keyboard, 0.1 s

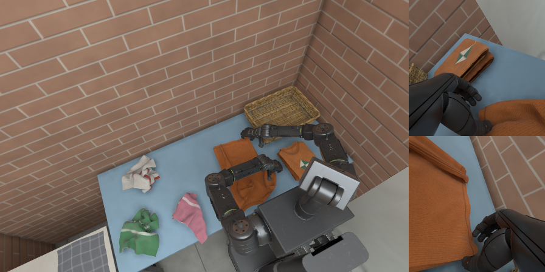R 181 1299 769, 3 98 21, -93 -5 37, 34, tips 13 16 104, 18 63 105, 3 63 105, -11 63 102, -23 64 92. L 313 1297 531, -2 100 -1, -95 -2 -32, 34, tips 13 -16 105, 17 -63 105, 3 -62 105, -11 -63 102, -23 -64 91. Base. Camera 1328, -6 85 52, 100 7 0

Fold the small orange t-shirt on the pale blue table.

R> d1 f2 w1 i1 x1 L> a1 f3 j1
